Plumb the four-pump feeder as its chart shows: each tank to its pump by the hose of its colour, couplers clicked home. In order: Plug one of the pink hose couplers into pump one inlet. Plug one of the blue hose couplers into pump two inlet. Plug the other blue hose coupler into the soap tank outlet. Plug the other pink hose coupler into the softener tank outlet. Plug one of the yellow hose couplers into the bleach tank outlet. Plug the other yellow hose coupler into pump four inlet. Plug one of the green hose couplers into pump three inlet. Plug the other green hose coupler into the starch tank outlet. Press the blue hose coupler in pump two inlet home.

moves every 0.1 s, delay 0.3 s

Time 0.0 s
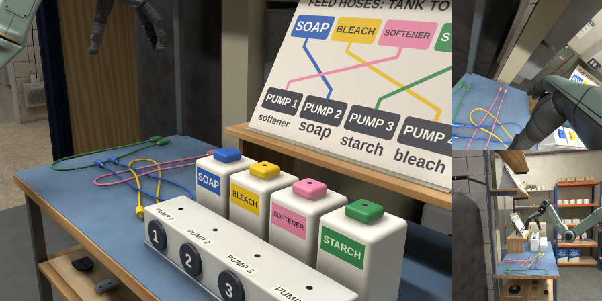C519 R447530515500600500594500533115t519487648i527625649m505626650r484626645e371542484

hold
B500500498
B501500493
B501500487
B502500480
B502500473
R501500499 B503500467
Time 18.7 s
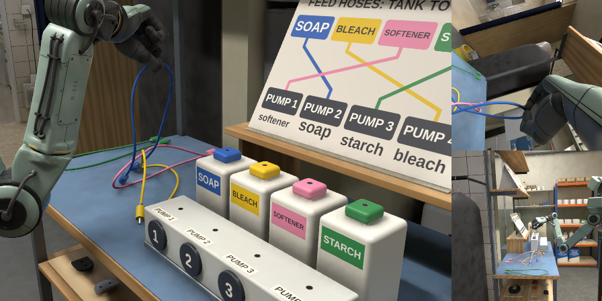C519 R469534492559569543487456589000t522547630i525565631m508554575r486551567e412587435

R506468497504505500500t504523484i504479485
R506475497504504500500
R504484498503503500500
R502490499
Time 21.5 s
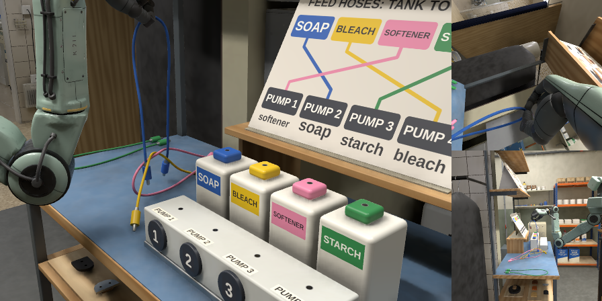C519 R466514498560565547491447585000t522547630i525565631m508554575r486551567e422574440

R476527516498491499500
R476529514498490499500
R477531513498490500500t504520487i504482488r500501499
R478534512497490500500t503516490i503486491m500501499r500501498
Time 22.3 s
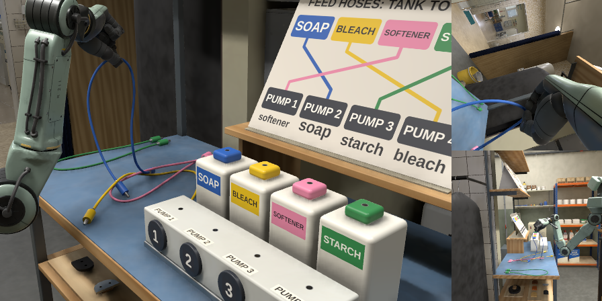C519 R443537514548566557466454582000t522547630i525565631m508554575r486552567e403591446

R477533509497490499500
R477532509498490499500
R477532509498490499500
R478533509497491499500
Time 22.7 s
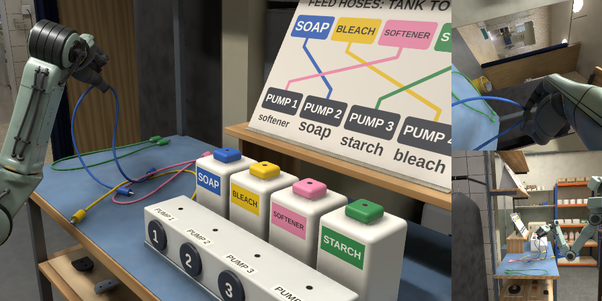C519 R431554519540567562451458577000t522547630i525565631m508554575r486552567e391599444

R478532509497491499500
R478532509498491499500
R479533509498491500500
R480533508498491500500
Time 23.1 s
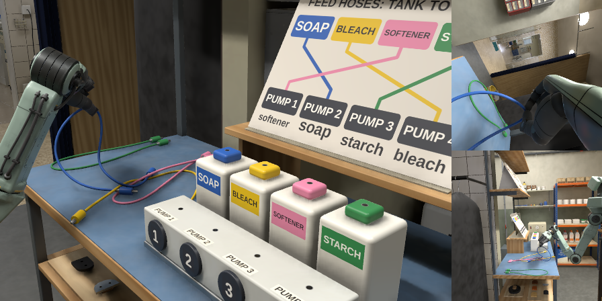C519 R421568523533569565440462570000t522547630i525565631m508554575r486552567e379605442

R480534508498492499500t503514492i503487492
R481535508498493499500t503517490i503485490
R481535508498493499500t502513493i502489493
R482535508498493499500t503514492i503487492
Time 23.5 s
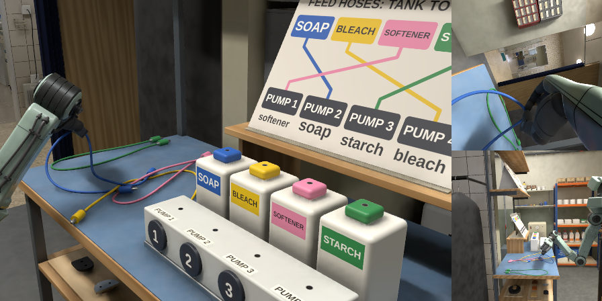C519 R411583527524570567430465562000t522547630i525565631m508554575r486552567e369608439

R483535507498493499500t503516490i503485491
R486529506499495500500t503519489i504483489
R489523505499496500500t503521487i504481487
R492515503t504523486i504480486
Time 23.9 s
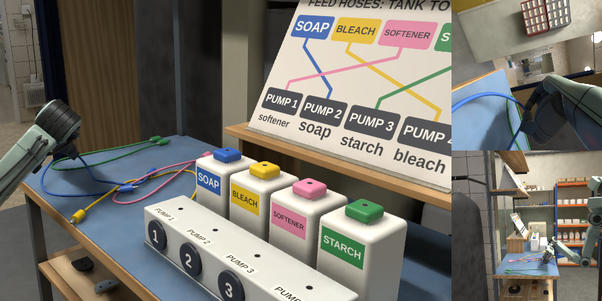C519 R402599531519572567423468556000t522547630i525565631m508554575r486552567e361611436

R495509501500498500500t504519488i504483488
R498504500t503515491i503486491m500501499r500500499
Rt502512493i502489493
hold
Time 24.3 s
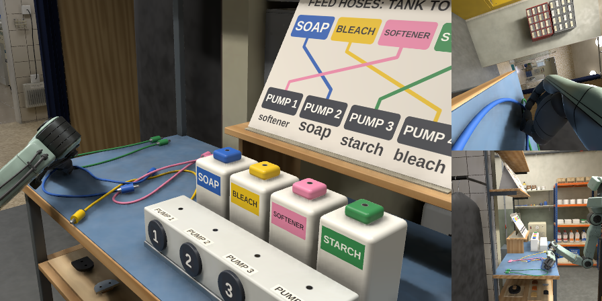C519 R398608533516573567420469552000t522548630i525565631m508554575r486552567e356611434

Rm500500501r500500501
hold
Ri502489494m500499501
Rt502507495i502493495m500499503r500498503
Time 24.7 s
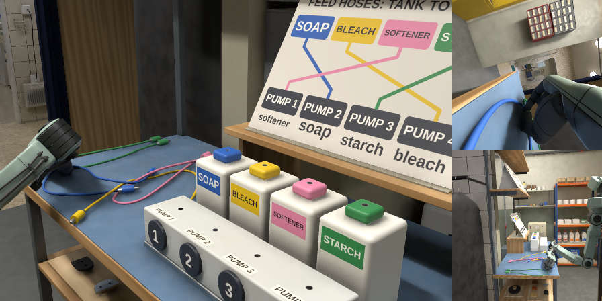C519 R397609533515572567420469551000t521547630i525565631m508555574r486552566e356611434

Rt501499498i500501498m500499507r500499506
Rt501493499i499507499m500498509r501496509
Rt501492500i499508500m500500507r501499507
Rt501493500i499507500m500502505r500499506
Ri499503500m500500503r500500504
Rt500497501m500500503r500499503
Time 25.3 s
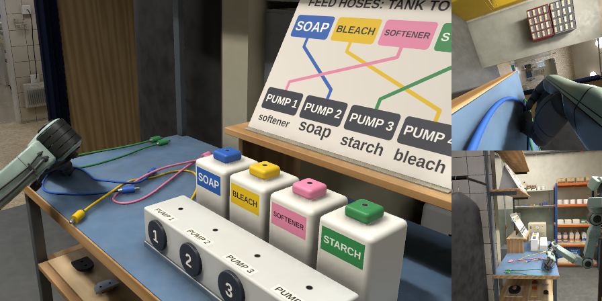C519 R397609533515573567420469551000t522545628i525568630m508553582r486550573e356611434

R500500500t500496501i500501500
R500494500t501494501m500500502
R501486500t501495501i500501500
R500478500500500500500t500499500m500499501
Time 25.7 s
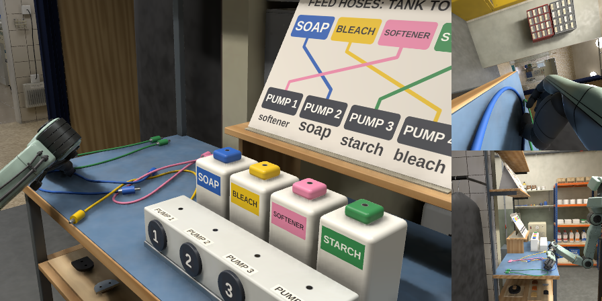C519 R397609533515573567420469551005t522539628i524574630m508553588r487548580e356611434

R500475500t500502500
R502477501498502501500
R504481500496506503500
R508483500494512505500
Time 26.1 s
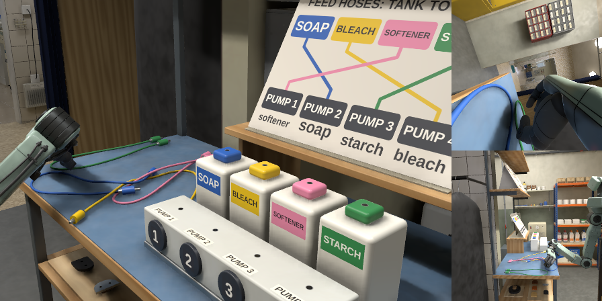C519 R397603533515573567420469551011t523534629i524576630m508553589r487548580e358611436

R513485499492517507500
R516487499491521509500
R518490499492523511500
R520493499494524511500
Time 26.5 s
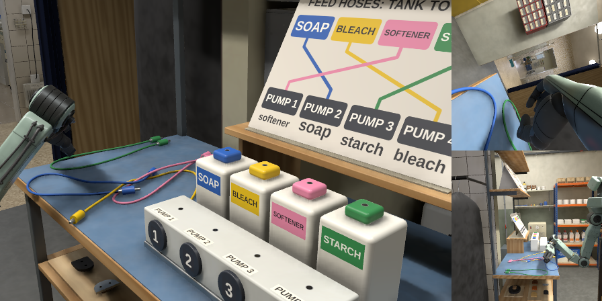C519 R400593532519578559430469564008t523537629i524576630m508552589r487548580e363610439

R520494498495525511500
R519496498496525511500
R520497498498525511500
R520498498499525511500
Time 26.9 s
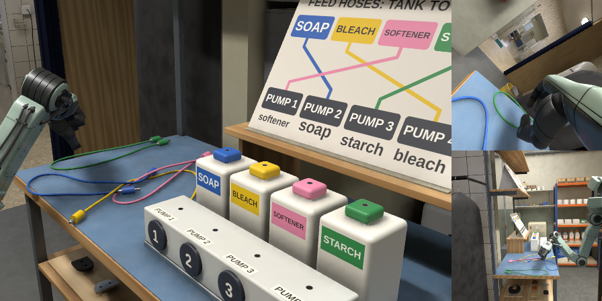C519 R409590531523588542462469587008t523537629i524576630m508552589r487548580e366608443

R520498498500525511500
R520499498501525511500
R519500498502525511500
R519501498502525511500
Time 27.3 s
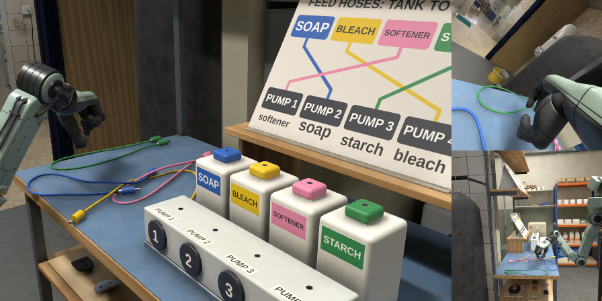C519 R417589530520593531498468595008t523537629i524576630m508552589r487548580e367608445

R519501498503524511500
R519501498503525511500
R519501498504525510500
R518501499504525510500
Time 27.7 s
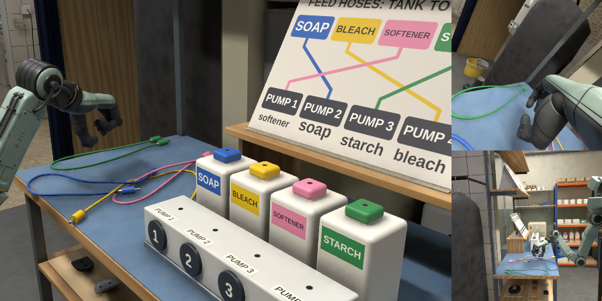C519 R425589529514595527540470587008t523537629i524576630m508552589r487548580e368607446

R518502499504525510500
R519503498505525509500
R519503498505525508500
R518502499505526508500
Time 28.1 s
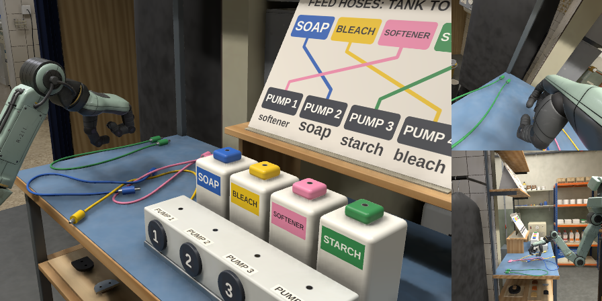C519 R433589528508595529574475563008t523537629i524576630m508552589r487548580e369607449

R518503499505526508500
R519504499505526507500
R519503499505526505500
R519504499505527504500
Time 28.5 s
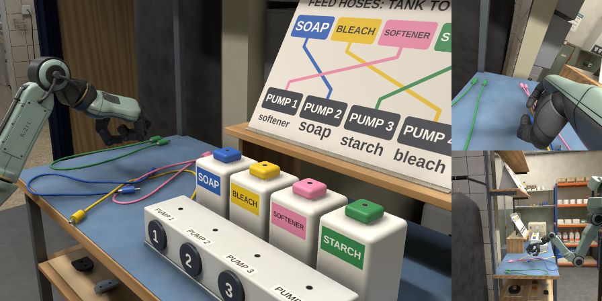C519 R442590527507594534595483527008t523537629i524576630m508552589r487548580e370605453

R518505500505527503500
R518505500504527502500
R519506500504527501500
R518508500504526498500
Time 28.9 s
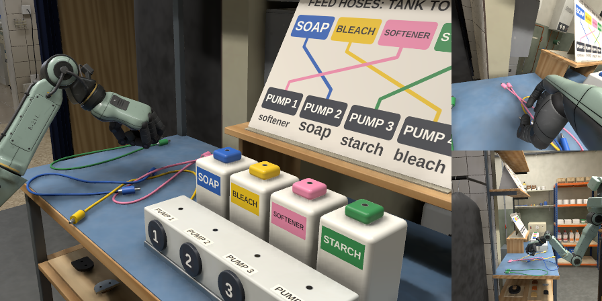C519 R452592527514591539598493481008t523537629i524576630m508552589r487548580e373603458

R517508500504525497500
R513509500504521496500
R510509500503517496500
R506510500502512497500
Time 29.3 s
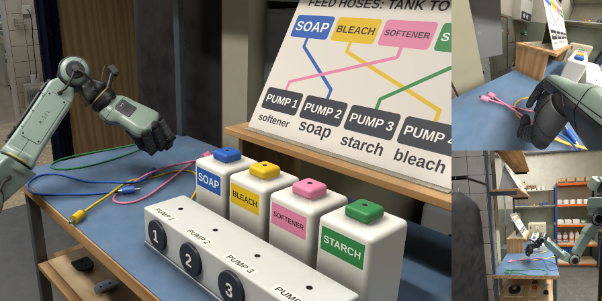C519 R460595527530588536582496443008t523537629i524576630m508552589r487548580e375599465

R504508501501507498500
R502505500
hold
hold
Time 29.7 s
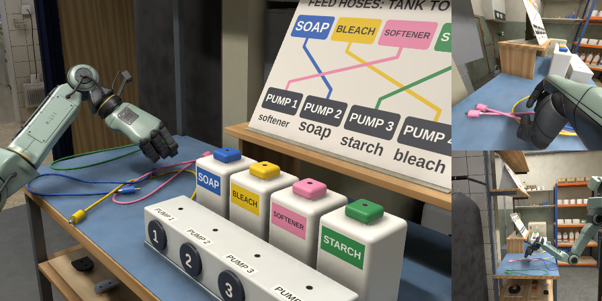C519 R465598526541585532567495426008t523537629i524576630m508552589r487548580e375597468

hold
R504508505
R508516509
R508519508
R505517505
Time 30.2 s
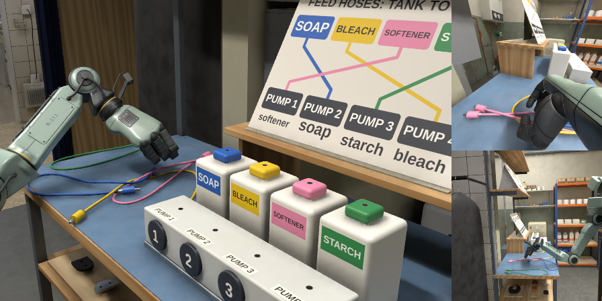C519 R465599526543585531566495425008t523537629i524576630m508552589r487548580e375597468

R502513502
R500510500
R500505500
hold
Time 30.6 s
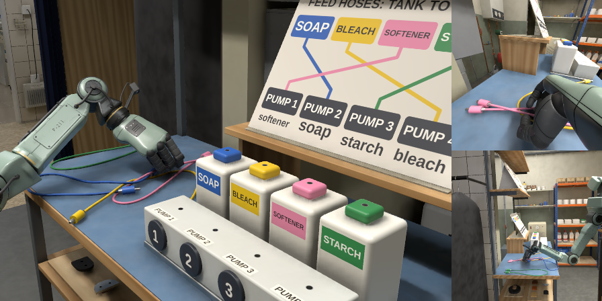C519 R469607530543585531566495425008t523537629i524576630m508552589r487548580e376597469

hold
Rt499502500i500497500
Rt500504500i501495500
Rt500504500
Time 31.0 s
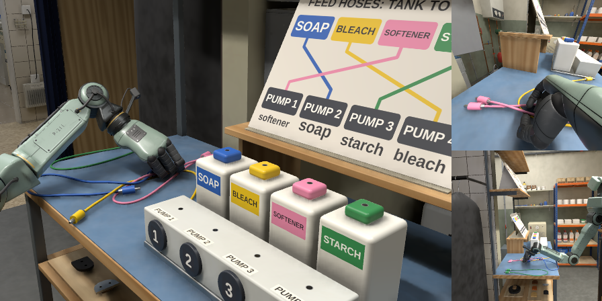C519 R469609530543585531566495425008t523537629i524576630m508552589r487548580e375598468

Ri500495500
Rt500503500i500495500
Ri500495500
Rt500504500i501495500
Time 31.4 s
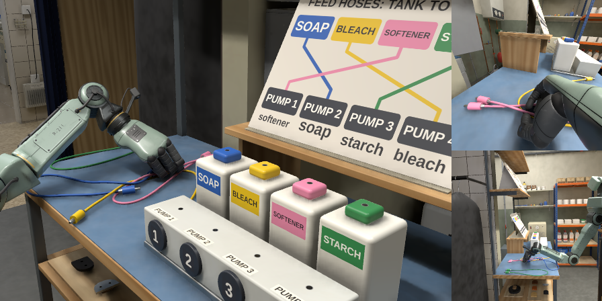C519 R469609530543585531566495425003t522540629i524571631m508552589r487548580e375598468

Rt500504500i501495500
Rt500504500i501495500
Rt500504500i501495499
Rt500505499
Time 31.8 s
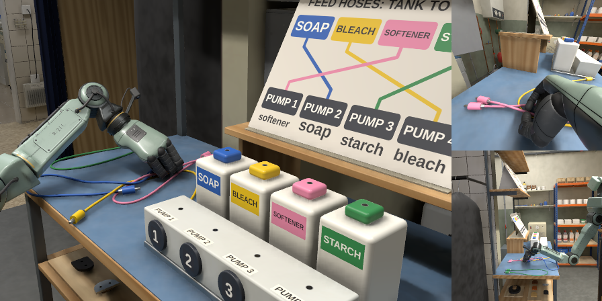C519 R469609530543585531566495425000t522543629i525566631m508552589r487548580e375598468

Rt500501499i500499499
Rt500510494i501491494m500500498r500500498
Rt502518489i503484488m500500496r500500496
Rt503524485i505478484
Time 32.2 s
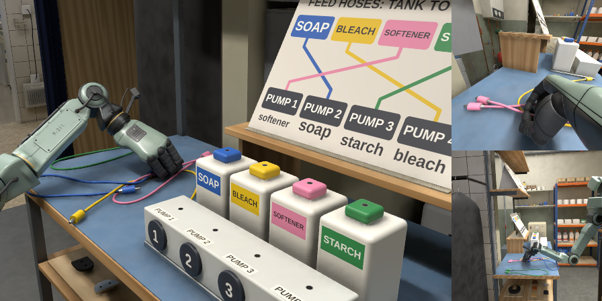C519 R469609530543585531566495425000t523545630i526563632m508552589r487548580e375598468

Rm500500496r500500496
Rm500500496r500500497
Rm500500496r500500497
R501499499m500500496r500501497
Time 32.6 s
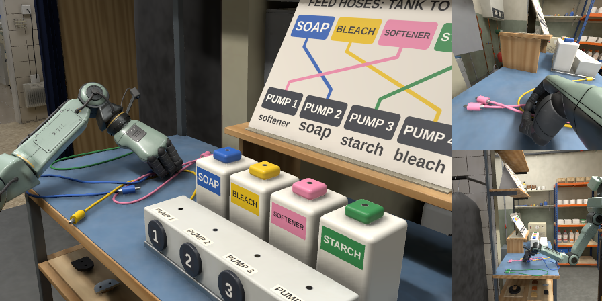C519 R469609530543585531566495425000t522546630i525563631m508552587r487548577e375598468

R502495498500499499500m500500496r500501497
R504489496500497499500m500500496r500501497
R507483493500495500500m500500497r500501497
R511481487500492500500m500501498
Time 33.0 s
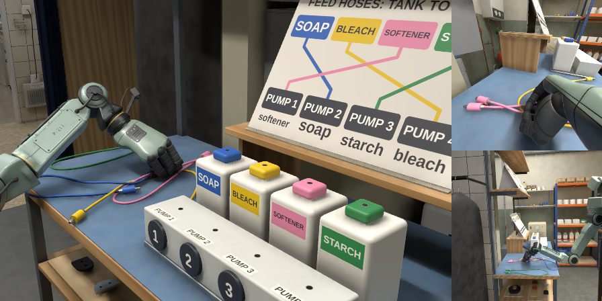C519 R469609530543585531566495425000t522546630i525562631m508552581r487549573e375598468

R516484480500487500500m500501498r500501498
R519491475500482500500m500501499r500502498
R520499472501480500500m500501499
R520507471501481500500
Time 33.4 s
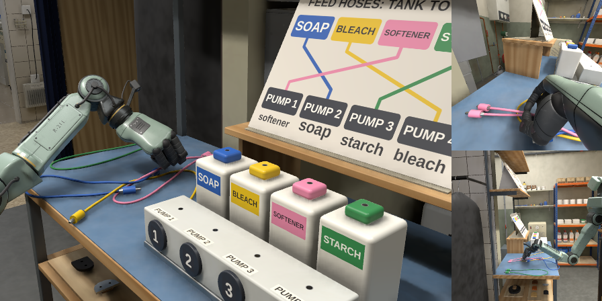C519 R472602526541585534571494430000t522546630i525562632m508553577r487550569e377598466

R518513473500484500500
R516516477500488499500
R513518482501491499500
R509516487501494500500
